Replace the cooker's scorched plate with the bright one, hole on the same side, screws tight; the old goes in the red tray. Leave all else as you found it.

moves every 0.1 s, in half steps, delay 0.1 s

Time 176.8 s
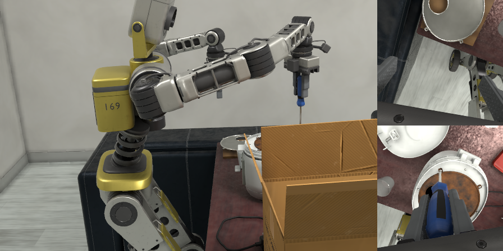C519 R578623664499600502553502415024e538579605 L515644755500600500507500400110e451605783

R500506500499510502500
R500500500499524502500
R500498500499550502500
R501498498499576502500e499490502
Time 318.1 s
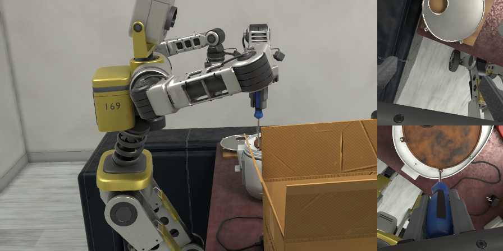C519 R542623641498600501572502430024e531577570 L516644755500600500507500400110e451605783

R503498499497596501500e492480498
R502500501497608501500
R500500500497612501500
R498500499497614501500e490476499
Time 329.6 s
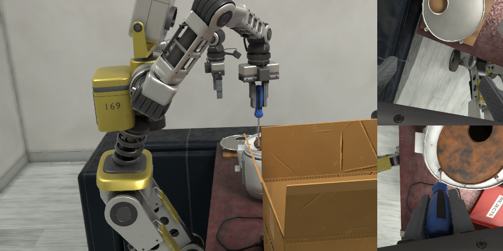C519 R542623642497600498596503527024e510540586 L516644755500600500507500400110e451605783

R500510500
hold
hold
R500510500502480501500
R499510497502462501500
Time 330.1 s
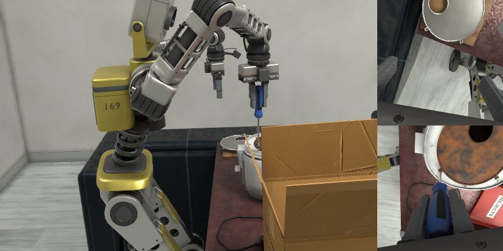C519 R542623642497600498596503527024e511540586 L516644755500600500507500400110e451605783

R494510494506470494500e505512470
R487510490509486490500e497510457
R490510493507476492500e506516462
R497510497501458498500e517524478
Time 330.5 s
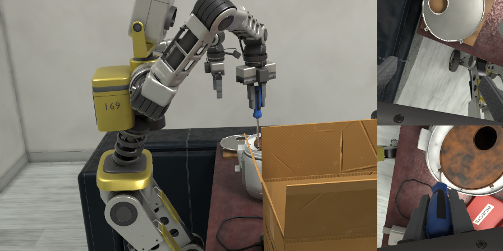C519 R540623641503600502589497546024e511543578 L515644755500600500507500400110e451605783

R506510506494442506500e532528499
R510510509491428510500e540530514
R506510506494410506500e534530504
R500510500499394502500e525532487
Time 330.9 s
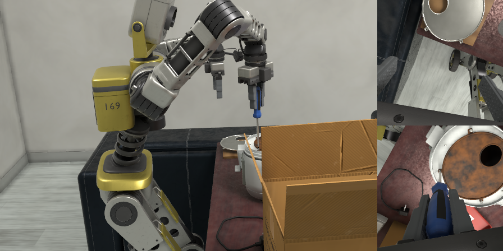C519 R541623642500600498565502576024e516547579 L516644755500600500507500400110e451605783

R497510497502388501500e521534479
R497510497500386500500e521534481
R497510497500386500500e520532483
R499510496500386500500e518532483
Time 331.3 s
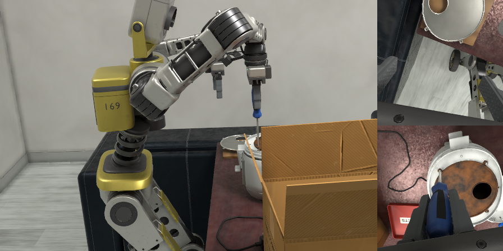C519 R541623642501600498492502600024e520553576 L515644755500600500507500400110e451605783

R499510496500386500500e517532484
R501510496500388500500e515532484
R501510496500388500500e515532486
R501510496500386500500e513532485
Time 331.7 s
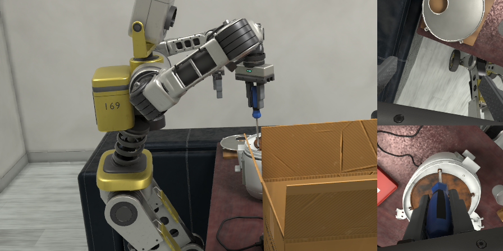C519 R540623641502600499416502554024e524560572 L515644755500600500507500400110e451605783

R503510497500386500500e513532485
R503510497500386500500e514534488
R503510497500386500500e512532487
R503510497501388498500e510530488
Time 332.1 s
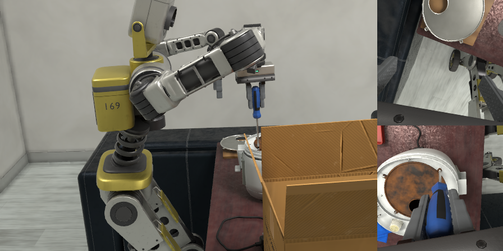C519 R540623641502600500403502475024e527566569 L516644755500600500507500400110e451605783

R505510497500402500500e509528490
R504510499500420500500e508524494
R504510499500452500500e506514495
hold
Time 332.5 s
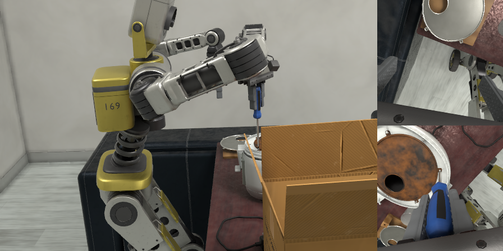C519 R541623640501600501437502422024e528570568 L515644755500600500507500400110e451605783

R502510501501494498500
hold
hold
R502504501502508501500
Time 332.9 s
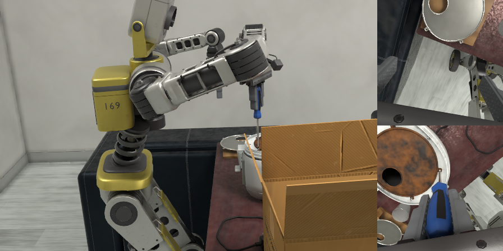C519 R541623640501600501440502420024e528570568 L515644755500600500507500400110e451605783

R503498499502520501500
R500496500502546501500
R498496499500572500500
R500498500499594502500e490476505
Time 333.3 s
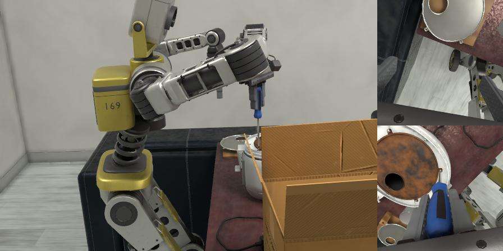C519 R541623640501600502427502432024e528569568 L516644755500600500507500400110e451605783

R502500501501608503500
R501500503501616503500
R499500502499618502500e488470511
R501500503497618503500
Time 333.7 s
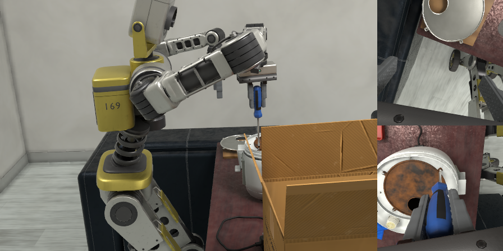C519 R541623641501600502401500512024e525563570 L516644755500600500507500400110e451605783

R501498503497618503500
R501500503497618501500e485468516
R501500503497618501500
R501498504497618501500
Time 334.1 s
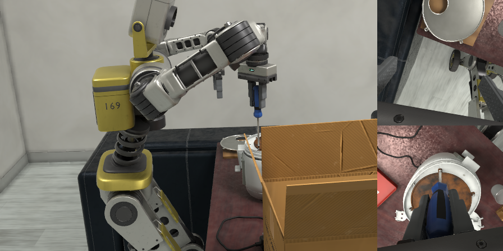C519 R541623641499600500437500578024e523558572 L516644755500600500507500400110e451605783

R503500505496618501500e483466522
R503500503496618499500
R501500503496618499500
R499500502496618499500
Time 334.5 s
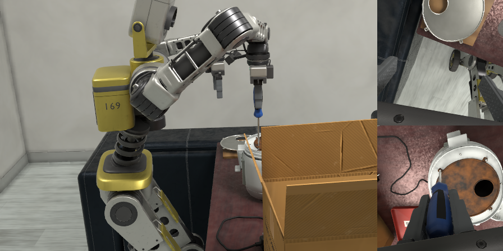C519 R542623642498600498520502598024e519551577 L516644755500600500507500400110e451605783

R502500501496616499500e473464527
R502500501496604499500
R502500501499588497500
R500502500499556497500
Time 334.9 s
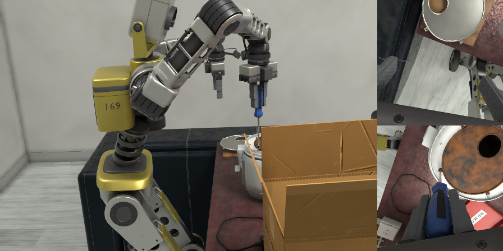C519 R542623642497600498586504550024e514544582 L516644755500600500507500400110e451605783

R500504500500522500500
R500508500
R500510500
hold
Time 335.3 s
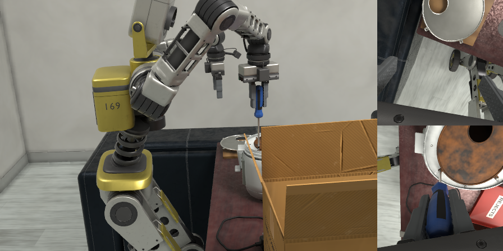C519 R542623642497600498596503527024e512542584 L516644755500600500507500400110e451605783

hold
R500510500500476500500
R498510499502454501500
R494510494506464495500
R487510490509482490500
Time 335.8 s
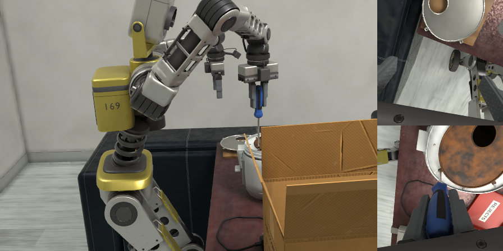C519 R542623642498600498589502545024e513543581 L516644755500600500507500400110e451605783

R488510492507480492500
R496510499501464498500
R506510506494444506500
R510510509490428512500
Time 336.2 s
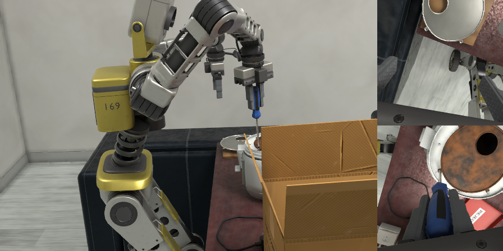C519 R540623641503600502582496557024e512543578 L515644755500600500507500400110e451605783

R506510506493410508500
R500510500499396502500
R497510497502390501500e519528479
R497510497502388501500e518528483
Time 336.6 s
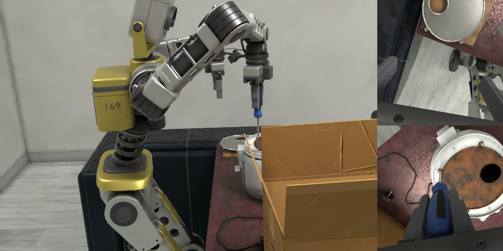C519 R541623642500600497524503597024e519551577 L515644755500600500507500400110e451605783

R497510497500388500500e518530483
R499510497500388500500e518532483
R499510496500386500500e518534483
R499510496500386500500e518534483
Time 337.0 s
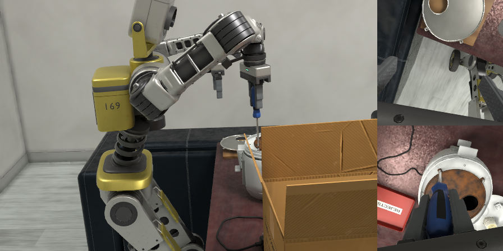C519 R540623642501600498456503590024e521555575 L515644755500600500507500400110e451605783

R501510496500388500500e515532484
R501510496500388500500e515532486
R503510497500388500500e513532485
R503510497500388500500e513532485
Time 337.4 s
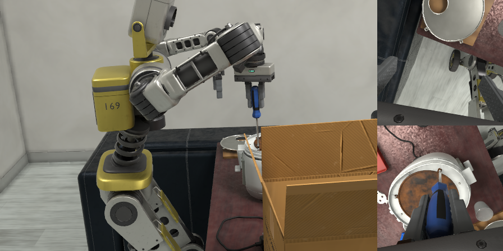C519 R540623641502600499404503529024e524561571 L515644755500600500507500400110e451605783

R503510497500388500500e512534487
R503510497500386500500e510532487
R505510497502386501500e510530488
R505510497502388501500
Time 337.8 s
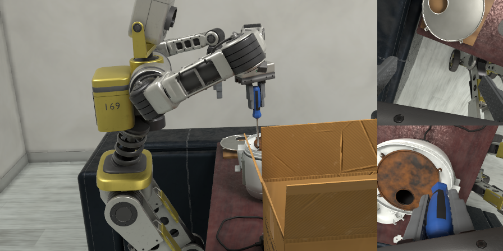C519 R540623641502600501413502451024e527567569 L515644755500600500507500400110e451605783

R504510499500388500500
R504510501500388500500
R504510501502388501500e511528499
R504510501502388501500e509524499
